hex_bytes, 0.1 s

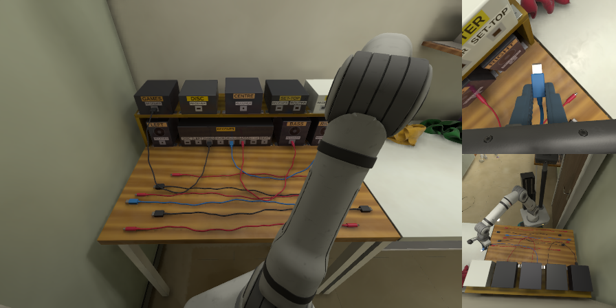R 442 351 622, 23 93 30, 79 0 -61, 15. Base. Head -21 41. Camera 1359, 0 66 76, 100 0 0

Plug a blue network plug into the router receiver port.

7D27C67D0851800734FFF800800800800800
